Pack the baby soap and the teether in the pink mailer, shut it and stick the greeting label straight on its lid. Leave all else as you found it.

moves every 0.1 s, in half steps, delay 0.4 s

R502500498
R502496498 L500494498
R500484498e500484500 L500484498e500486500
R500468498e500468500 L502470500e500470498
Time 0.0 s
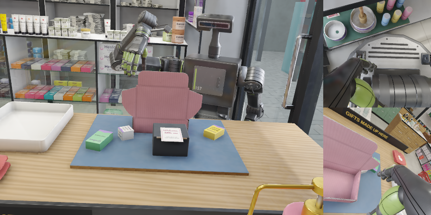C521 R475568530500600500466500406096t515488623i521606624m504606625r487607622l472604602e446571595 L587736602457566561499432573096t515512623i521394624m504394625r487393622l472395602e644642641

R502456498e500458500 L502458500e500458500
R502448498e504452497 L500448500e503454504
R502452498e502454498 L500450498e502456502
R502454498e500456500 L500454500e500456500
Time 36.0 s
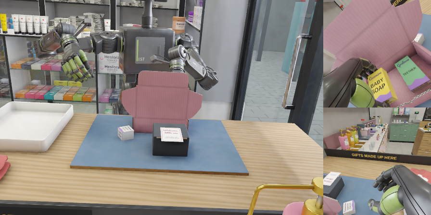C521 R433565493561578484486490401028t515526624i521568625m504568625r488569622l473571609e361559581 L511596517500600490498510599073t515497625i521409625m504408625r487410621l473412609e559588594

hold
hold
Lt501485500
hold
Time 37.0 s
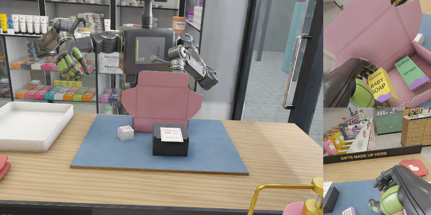C521 R429563491565573479470500405028t515526624i521568625m504568625r488569622l473571609e361558580 L511596517500600490498510600074t515497625i521409625m504408625r487410621l473412609e559588594

L504548485
R503496504 L503550492
L504548497
L502540500
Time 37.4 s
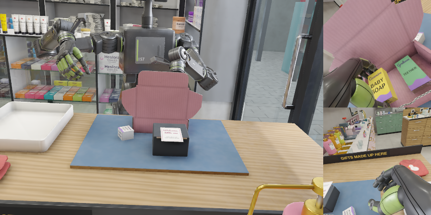C521 R429563491565573479470500405028t515526624i521568625m504568625r488569622l473571609e361558580 L512600515500600490498510600074t515497625i521409625m504408625r487410621l473412609e559590595

L502532502
L502524502
hold
hold
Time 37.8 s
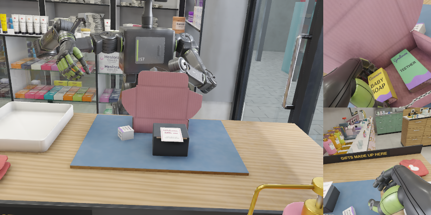C521 R430563491565573479470500405028t515526624i521568625m504568625r488569622l473571609e361558580 L512610514500600490498510600074t515497625i521409625m504408625r487410621l473412609e558595598

hold
hold
Lt500488500i500507500m500503500
Lt500496500i500502500m500501500r500501500
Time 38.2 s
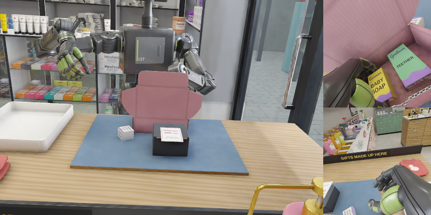C521 R430563491565573479470500405028t515526624i521568625m504568625r488569622l473571609e361558580 L512614513500600490498510600074t515497625i521409625m504408625r487410621l473412609e558596599

L500494502t500501500i500499500m500499500r500499500l500499500
L500486502t500503500i500497500m500497500r500496500l501500500
L501462504t500504500i500495500m500495500r500495500l501498499
L501438508r500496500l500497499
L502424516t500502500m500498500r500496500l499493498
L501424524t500502500
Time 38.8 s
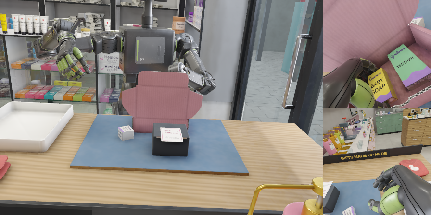C521 R430563491565573479470500405028t515526624i521568625m504568625r488569622l473571609e361558580 L512613513500600490498510600076t515499624i521408625m504407625r487409621l473411609e558596598

L501450520l500495498
Ll500497499
hold
hold
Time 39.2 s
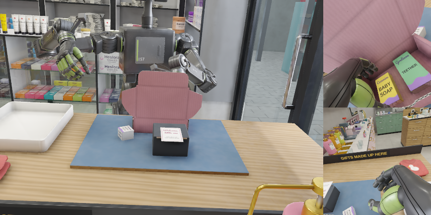C521 R430563491565573479470500405028t515526624i521568625m504568625r488569622l473571609e361558580 L512600515500599490498510599084t515502624i521403625m504403625r487404622l472406607e559590595

hold
B500501500
B497509500
B492523500
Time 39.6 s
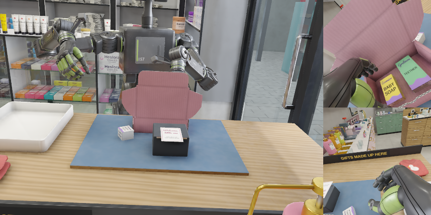C521 R430563491565573479470500405028t515526624i521568625m504568625r488569622l473571609e361558580 L512596517500600490498510599085t515503624i521403625m504403625r487403622l472402606e559589595

L509496507498500500500 B488538500
L513494510 B485546500
B485547500
B487540500
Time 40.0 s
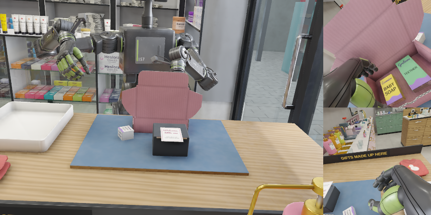C521 R430564491565573480470500405028t515526624i521568625m504568625r488569622l473571609e365558583 L513597518500600491498509600085t515503624i521403625m504403625r487403622l472402606e563589598

B492527500
R485508492
hold
hold
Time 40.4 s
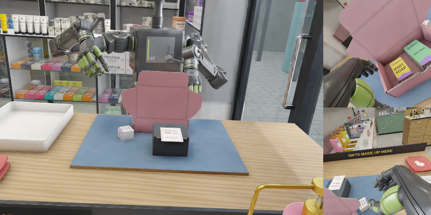C521 R447562504565573479470499405028t515526624i521568625m504568625r488569622l473571609e378558591 L530596530500599489498511599085t515503624i521403625m504403625r487403622l472402606e576590607

hold
hold
hold
hold
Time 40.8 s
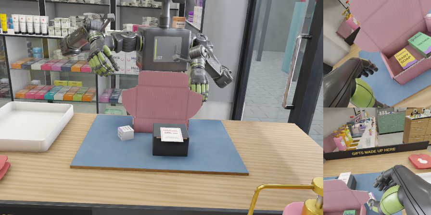C521 R451563506565573479470500405028t515526624i521568625m504568625r488569622l473571609e383559596 L534597532500599490498510599085t515503624i521403625m504403625r487403622l472402606e580589610

hold
hold
hold
R515520478500502502500t500495500i500504500m500504500r500504500l500504500 L494466489495506507500t500493500i500508500m500507500r500507500l500504502
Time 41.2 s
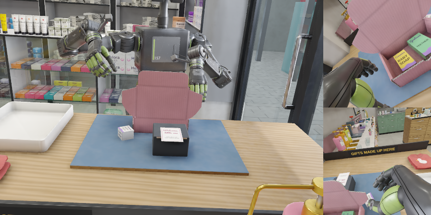C521 R452563507565573479470500405028t515526624i521568625m504568625r488569622l473571609e383558596 L534596533500599490498510599085t515503624i521403625m504403625r487403622l472402606e581589611

R530540456501504504500 L487432476489510512500t500488500i500513500m500512500r500512500l500508503
R532546451503504506500l500503500 L481414464486512514500t500488500i500512500m500512500r500512500l500509503
R523534461501504504500 L479410460486514516500t500489500i500512500m500512500r500512500l500510502
R511516480 L475406463486512516500t500489500i500512500m500512500r500512500l500514501
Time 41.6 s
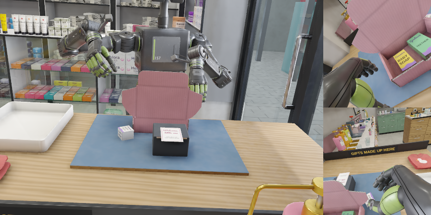C521 R451563507565573479470500405028t515526624i521568625m504568625r488569622l473571609e383558596 L534596533500599490498510599085t515503624i521403625m504403625r487403622l472402606e581589611

L475404463486508516500t500490500i500505500m500510500r500506500
L473408461486506518500t500497500i500505500m500505500r500505500l500503500
L470414456487504520500t500498500m500503500r500503500l500502500e479438477
L469424446487502524500t500501500i500501500m500501500e489430481
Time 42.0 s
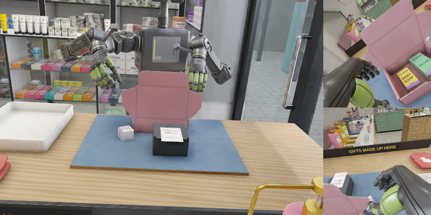C521 R457572497562575479467500405036t515521624i521572625m504572625r488573622l473575609e390563588 L530580525489598482506519598058t515490625i521418625m504416625r487416622l472413609e578582606

L467434438486502530500t500495499i500502499m500502499e494432487
L467450434484500532500t500497500i500501500m500500499e488444489
L467466436484498532500t500496500i500502500m500501500e481458490
L476492453489498526500t499500500i500499500m500499500e485478496
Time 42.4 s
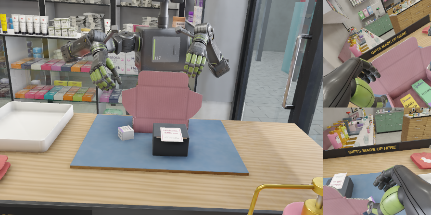C521 R457573496562575478467500406036t515521624i521572625m504572625r488573622l473575609e391563588 L522559514474593473508530595041t515482625i521426625m504426625r487425622l472423610e573567600

L486514472492498515500i500499500e496496501
L496516488495500509500t500501500m500499500
R503500504
hold
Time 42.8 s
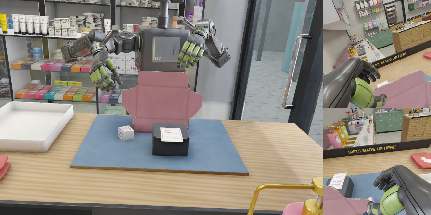C521 R457573496562575478467500406036t515521624i521572625m504572625r488573622l473575609e391564587 L514549499455581464500541591036t515479624i521428625m504427625r487426622l472424610e570557598

L501498504
hold
hold
L500522502502498500500t500495500i500504500m500504500r500505500l500503500e500504500
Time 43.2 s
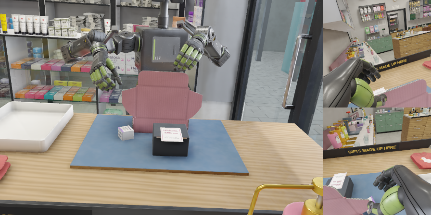C521 R457573496562575478467500406036t515521624i521572625m504572625r488573622l473575609e391563588 L512552496450578462498543590038t515480624i521426625m504426625r487426622l472424610e570558598

L498544502504498499500e506506501
L498546502i500504500m500504500r500505500l500503500
L501532504t500496500i500504500m500504500r500505500l500504500
L501516504t500496500i500504500m500504500r500505500l500504500
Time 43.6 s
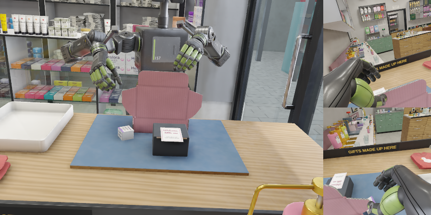C521 R457573496562575478467500406036t515521624i521572625m504572625r488573622l473575609e390563588 L512552496450578462498543590038t515480624i521426625m504426625r487426622l472424610e570558598

L501504504i500504500m500504500r500505500l500505500
L501498504t500496500i500504500m500504500r500505500l500506500
Lt500496500i500504500m500504500r500505500l500506500
Lt500496500i500504500m500504500r500505500l501506500
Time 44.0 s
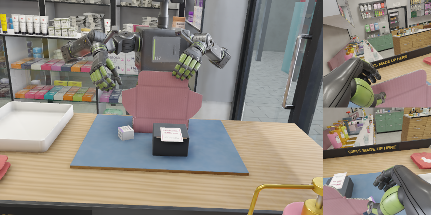C521 R457573496562575478467500406036t515521624i521572625m504572625r488573622l473575609e390563588 L512561496451579463497541591026t515474624i521432625m504432625r487433622l472429610e572561599

Lt500496500i500504500m500504500r500505500l501506500
Lt499496500i500504500m500504500r500505500l500506500
Lt499496500i500504500m500504500r500506500l500506499
Lt500495500i500505500m500504500r500506500l500506499
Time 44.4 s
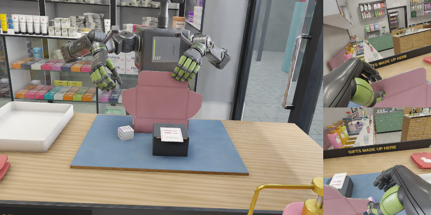C521 R457573496562575478467500406036t515521624i521572625m504572625r488573622l473575609e390563588 L512561496451579463497542591017t515469624i521437625m504437625r487440622l472436610e572561599

L503498504498500500500t500495500i500505500m500504500l500505500
L503500510488500500500t500495500i500505500m500505500
L502504518474500499500t500500499i500501500m500505500
L501508524466500501500t500498499i500502499m500502500r500501500l500502500
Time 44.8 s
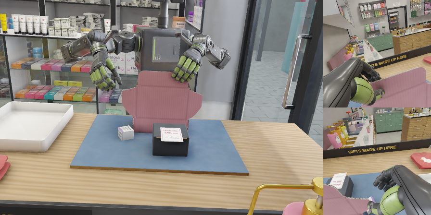C521 R457573496562575478467500406036t515521624i521572625m504572625r488573622l473575609e390563588 L512562496451579463497541591007t515465625i521442625m504442625r487446622l472443609e572561599

L501510524462500501500t500493498i500505498m500499499r500502500
L501510524460500499500t500489497i499508497m500500499
L501512524460498499500t500487496i499510497
L501516522460498499500
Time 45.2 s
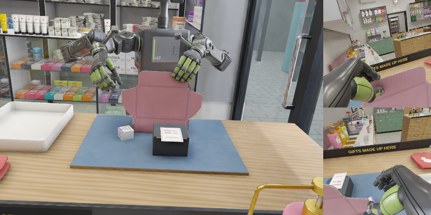C521 R457573496562575478467500406036t515521624i521572625m504572625r488573622l473575609e390563588 L512562498451574453498553585002t516463625i521444626m504448625r487449622l472447609e577569602

L503520522460500499500i499510497
L503524520460500499500t499490497m500502499
L502530518460498499500
L504534514460498499500
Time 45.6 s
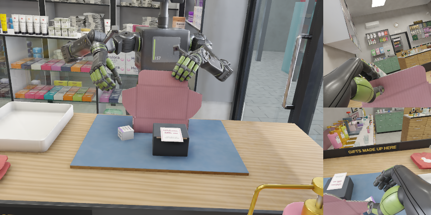C521 R457573496562575478467500406036t515521624i521572625m504572625r488573622l473575609e391563588 L512563501452560436498572569001t516460624i521443626m504447625r487451622l472449609e578581606

L504540512462498499500
L505548507462498499500t498492497r501502499l501501499
L506554501462498501500i500512496r501504498e437540529
L507560493468498500500e451518513
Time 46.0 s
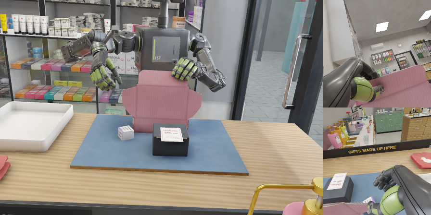C521 R457573497562575478467500406036t515521624i521572625m504572625r488573622l473575609e391563587 L511565505452538421499590544000t516459624i521441627m504446625r487450622l472448610e573598613

L508560487474496501500i500509497m501504498r502508496e466502499
L507544489i499506498r502507497
L507528493498498502500
Li499503499r501509496
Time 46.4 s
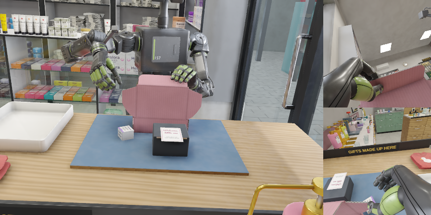C521 R457573497562575478467500406036t515521624i521572625m504572625r488573622l473575609e391564587 L511571508451511413500599513000t516458624i521445626m504445625r486446624l472446610e558610620

hold
L507516495510500503500t500492497i500502499m500504498r501507497l501503499
L508504497519500504500t500497499i500501499m500501499r501502499l500501500
L506492501529500502500t500501500i500499500m500499500r501499500l500499500e527504506
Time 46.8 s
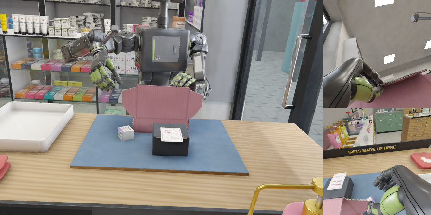C521 R457573497562575478467500406036t515521624i521572625m504572625r488573622l473575609e391564587 L511575507452501412501600501000t514461625i521447625m505445625r487443624l472445610e556610619

L504482503535500503500t500503500i500497500m500497500r500497500l500498500e535498503
L503474504537500503500t500506500i500495500m500495500r500496500l501499499
L500470502538500501500t500516500i500483500m500483500r500487498l500482499
L500468500536500501500t501515500i500482499r501484499
